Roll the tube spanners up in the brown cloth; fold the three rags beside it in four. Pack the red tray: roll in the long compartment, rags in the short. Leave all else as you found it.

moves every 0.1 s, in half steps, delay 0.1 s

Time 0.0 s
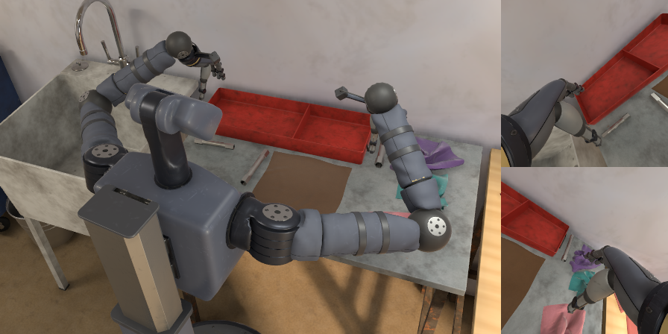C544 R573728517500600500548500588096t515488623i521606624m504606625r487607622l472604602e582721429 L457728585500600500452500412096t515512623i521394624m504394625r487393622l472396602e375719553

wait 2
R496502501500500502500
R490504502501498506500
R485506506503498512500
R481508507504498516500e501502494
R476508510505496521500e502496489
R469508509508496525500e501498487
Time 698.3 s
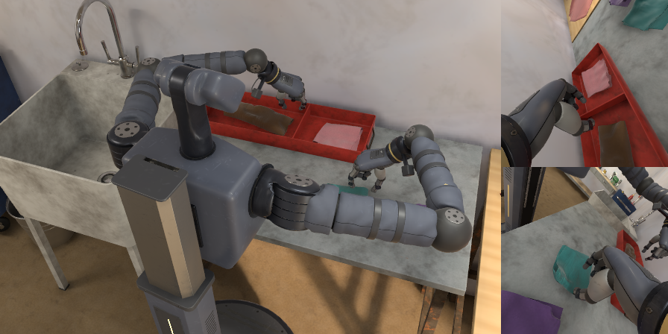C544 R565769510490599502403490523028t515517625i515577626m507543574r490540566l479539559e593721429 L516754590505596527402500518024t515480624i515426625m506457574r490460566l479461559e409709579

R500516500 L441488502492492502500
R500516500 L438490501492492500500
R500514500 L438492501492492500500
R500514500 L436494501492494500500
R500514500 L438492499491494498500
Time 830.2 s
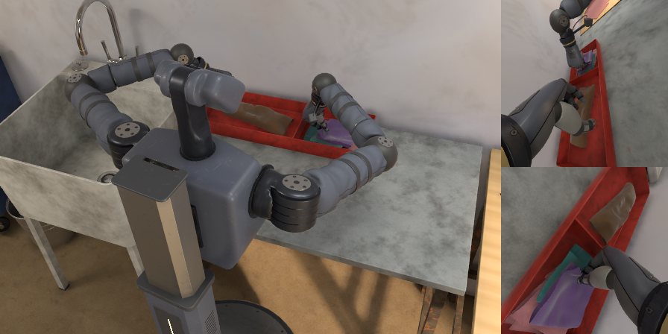C544 R545776587551585511423540549000t515541626i516555627m506544570r491540562l480539556e570729499 L467749589509599508400509502024t515480624i515426625m506457574r490460566l479461559e364711563

Rm500500497r500500497l500500498
R501498504502500500500m500500497l500500498
R501498506m500500497r499501498l500501498
R504498507m500500497
R504498507r499501499l500501499
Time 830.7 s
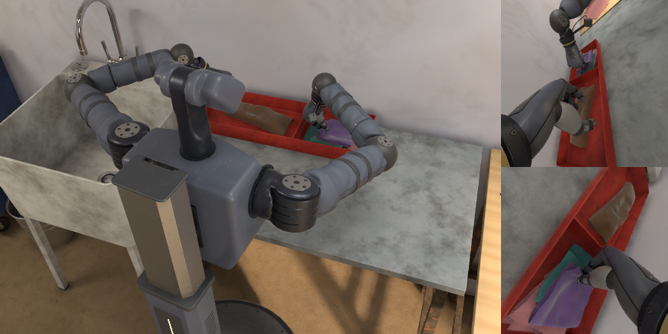C544 R545776588551585512423539550000t515541626i516555627m506544565r490540558l479540552e569729500 L467749589509599508400509502024t515480624i515426625m506457574r490460566l479461559e364711563

R504498507m500501498r500501499l500501499
R504498509
R504500509r500501499l500501499
R504502507r500501499
R506502507
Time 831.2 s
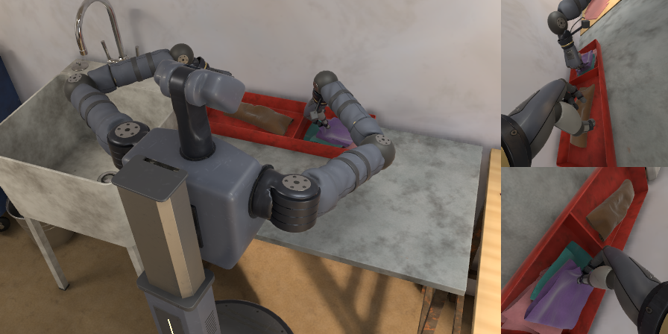C544 R546775590551585512423539550000t515541626i516555627m506545563r490541557l478541551e568728501 L467749589509599508400509502024t515480624i515426625m506457574r490460566l479461559e364711563

R506504507r500502499
R503504505
R501502504
hold
hold
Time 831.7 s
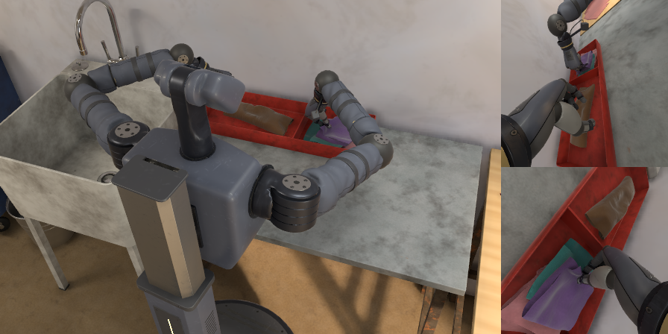C544 R547776591551585512423539550000t515541626i516555627m506545563r490543556l478542551e567728502 L467749589509599508400509502024t515480624i515426625m506457574r490460566l479461559e364711563

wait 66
R500502498
R497504497500500502500
R497506497
R495506497
R495506497
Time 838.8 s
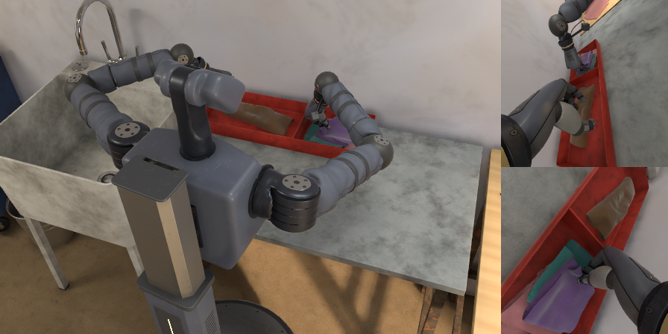C544 R547777591550586512422538550000t515541626i516555627m506545563r490543556l478542551e568729501 L467749589509599508400509502024t515480624i515426625m506457574r490460566l479461559e364711563

R495506497
hold
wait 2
R500498502t501514496i502489496m500500501r500500501
R499496502t500509497i501492497m500499505r500499502l501498502
R496494499500498498500t499493499i499506500m500499509r500498505l501498505
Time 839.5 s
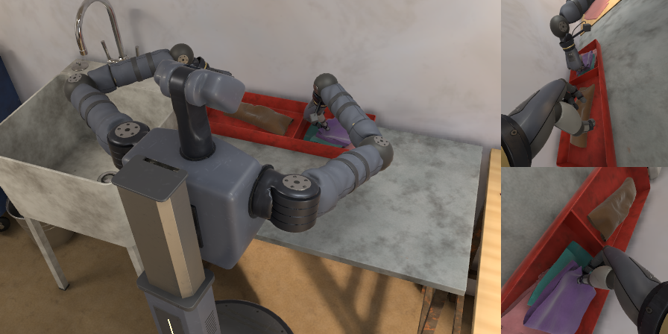C544 R546778591550586512422539550000t515540626i516555626m506545563r490543556l478542551e568730501 L467749589509599508400509502024t515480624i515426625m506457574r490460566l479461559e364711563

R497494495499498496500t500502498i500501500m500501507r500498509l501498508
Rt500494497i499509499m500500506l500499506
R500500498t500501498i500503499m500500504
R496500499t500492498i499511497l500500501
R494498501t500497500i500504499
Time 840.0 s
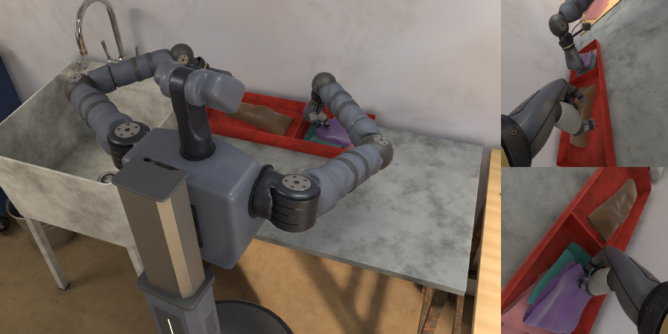C544 R546777590552585512423540549000t515535624i516558626m506544573r490541565l479539559e568729501 L467749589509599508400509502024t515480624i515426625m506457574r490460566l479461559e364711563

R491498504t500494500i499505500
R489500505t500497501
R491500504e496492507
R493500504
R495498503
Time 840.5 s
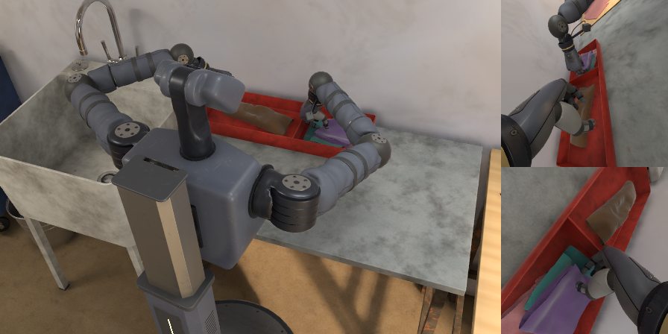C544 R543777591552585512423540549010t515529624i515563625m506544575r490541566l479539559e566728503 L467749589509599508400509502024t515480624i515426625m506457574r490460566l479461559e364711563

hold
hold
hold
hold
R501486498500500502500t500499500i500502501
R503472497503500503500t500497500i500504501
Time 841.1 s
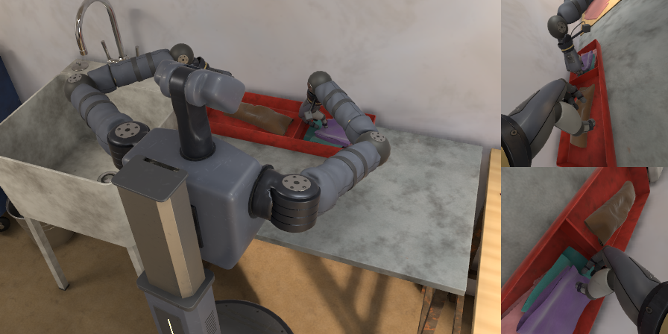C544 R542776591551585512422540549010t515529624i515564625m506544575r490541566l479539559e566728503 L467749589509599508400509502024t515480624i515426625m506457574r490460566l479461559e364711563

R505466497503502505500
R507466494504502507500t501497500i500503500
R506466492504502507500t501496500i500504500
R510466489502502508500t500498500
R515466484502502510500t500494500i500506500
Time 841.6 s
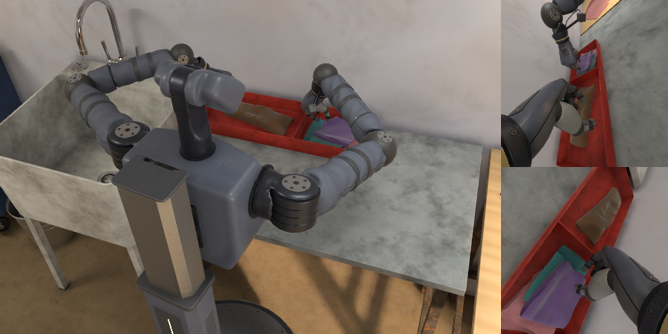C544 R544767590547587514421534551017t515525624i515569626m506544575r490541566l479539559e569726501 L467749589509599508400509502024t515480624i515426625m506457574r490460566l479461559e364711563

R520466479501504512500t500497500i500503500
R526468471501506514500t500492500i500508500
R527468467502508516500t500497500i500502500
R528470462499508515500t500491500i500509500
R527474460497508515500t500497500i500502500
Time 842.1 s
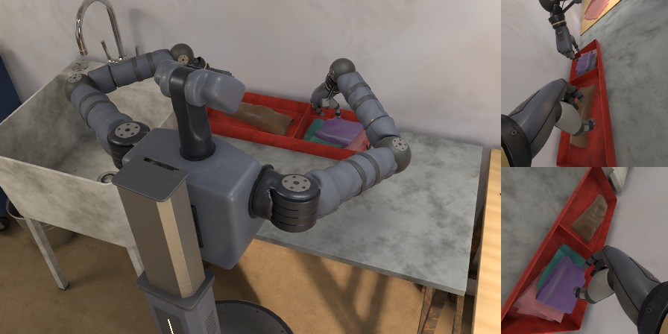C544 R550758581535593513420522557029t515517625i516577626m506544575r490541566l479539559e578724491 L467749589509599508400509502024t515480624i515426625m506457574r490460566l479461559e364711563

R525478461499508515500t500491500i499509500
R524480461499508513500t500497500i499502500
R521482460498510511500t500492500i500508500
R519482460498510511500t500496500i500504500e523494459
R519482458499510513500t500493500i500507500e523494457
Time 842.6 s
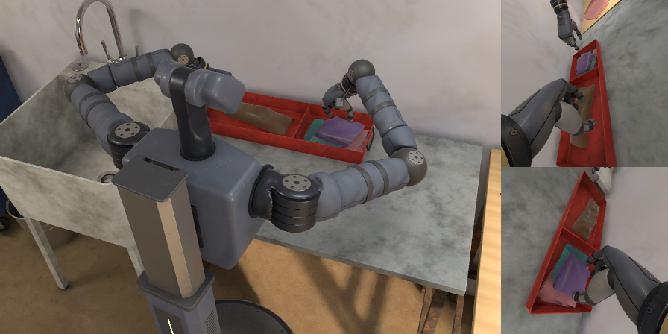C544 R556752570524596510424513563043t515507625i515587626m506544575r490541566l479539559e585724480 L467749589509599508400509502024t515480624i515426625m506457574r490460566l479461559e364711563

R518482456499510513500t500495500e522500454
R516486455498510511500t500495500i500505500e520500454
R514488455498510509500t500495500i500505500
R512488456498510509500
R512490456498512509500t500496500i500503500
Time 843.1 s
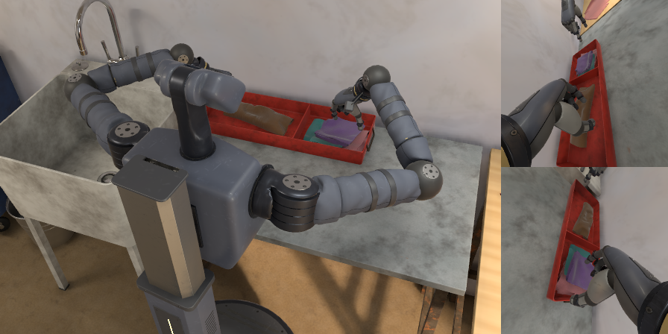C544 R560748558516598508429506570055t515500625i515595626m506544575r490541566l479539559e590724467 L467749589509599508400509502024t515480624i515426625m506457574r490460566l479461559e364711563

R510492458498512509500
R509492459500510508500t500497500i500503500
R509494459500510508500
R507496461498510507500t500497500i500502500
R506498466497508505500
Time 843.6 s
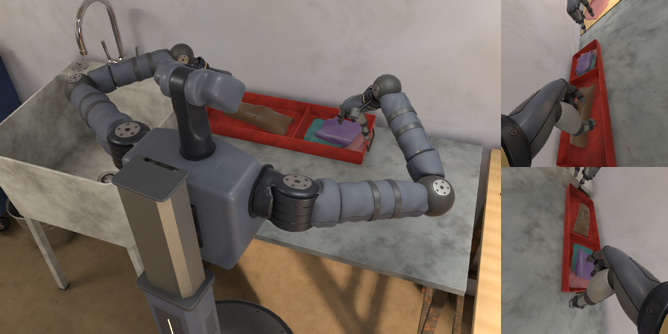C544 R562746546509599506437501577061t515495625i515599626m506544575r490541566l479539559e593724454 L467749589509599508400509502024t515480624i515426625m506457574r490460566l479461559e364711563

R505500470499508504500
R504500481
hold
hold
hold
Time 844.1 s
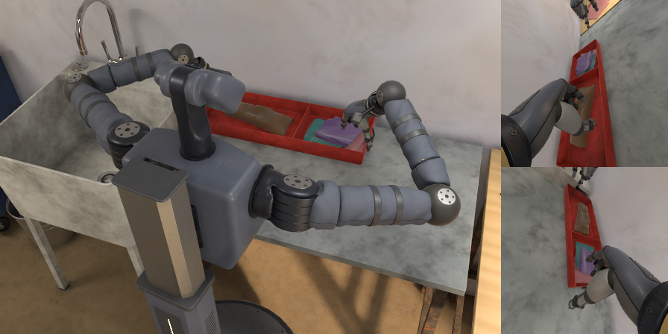C544 R562746542507600505440500580063t515494625i515599626m506544575r490541566l479539559e593723449 L467749589509599508400509502024t515480624i515426625m506457574r490460566l479461559e364711563

hold
L495496495t500505500i500496500
L490492492
L487490491t500510500i500491500
L487492489t500503500i500497500
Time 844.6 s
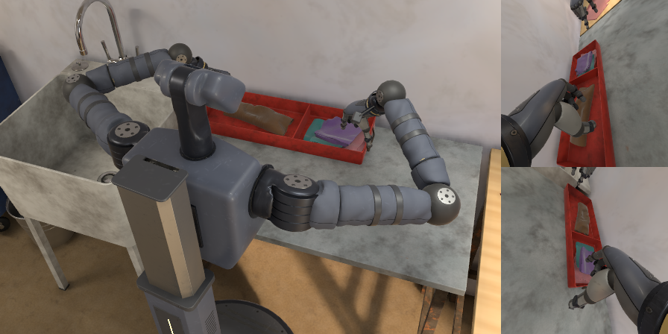C544 R563746542507600505439500580063t515494625i515599626m506544575r490541566l479539559e593723449 L465748588509599509400509502030t515484624i515422625m506457574r490460566l479461559e363711562

L485490487t500510500i500490500
L485490487t500503500i500497500
L485490487t500510500i500490500
L485490487t500503500i500497500
L487490489t500510500i500490500
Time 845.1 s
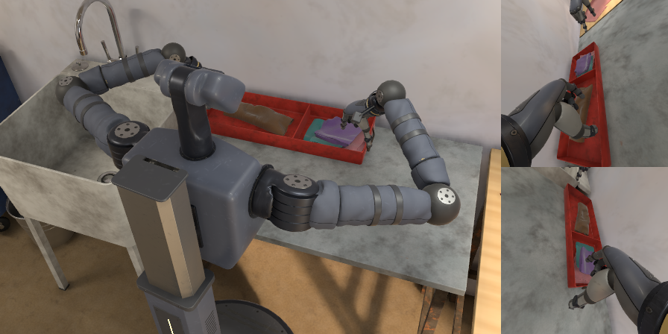C544 R562746542507600505439500580063t515494625i515599626m506544575r490541566l479539559e593723449 L461745584509599509400509502048t515496625i515410625m506457574r490460566l479461559e358710558

L490492492t500512500i500490500
L495496495i500490500
hold
hold
hold
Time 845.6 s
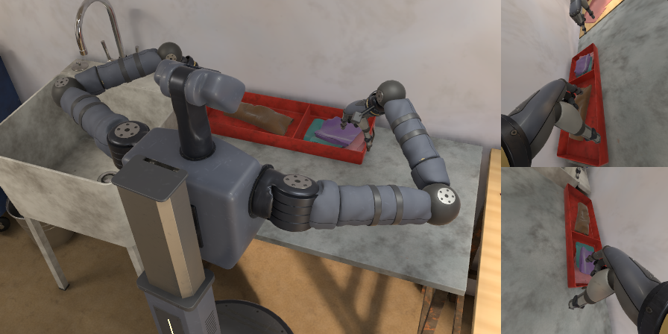C544 R562746542507600505439500580063t515494625i515599626m506544575r490541566l479539559e593723449 L459744583509599508400509502065t515508624i515400626m506457574r490460566l479461559e357710557

hold
hold
hold
hold
hold
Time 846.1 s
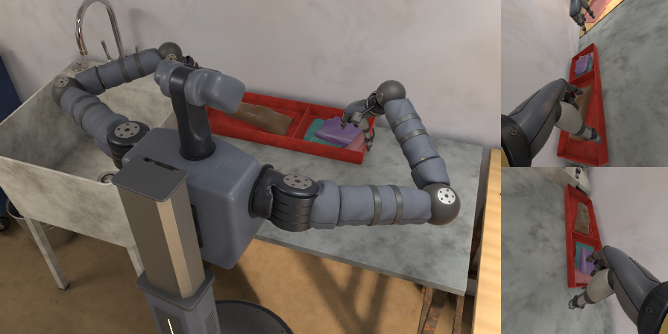C544 R562746542507600505439500580063t515494625i515599626m506544575r490541566l479539559e593723449 L459744583509599508400509502064t515508624i515400626m506457574r490460566l479461559e357710557

hold
hold
hold
hold
hold
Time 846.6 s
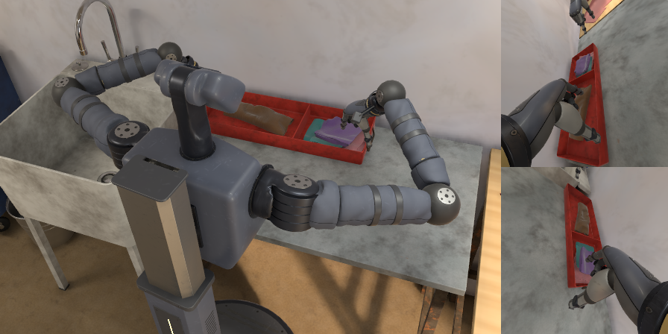C544 R562746542507600505439500580063t515494625i515599626m506544575r490541566l479539559e593723449 L459744583509599508400509502064t515508624i515400626m506457574r490460566l479461559e357710557

done
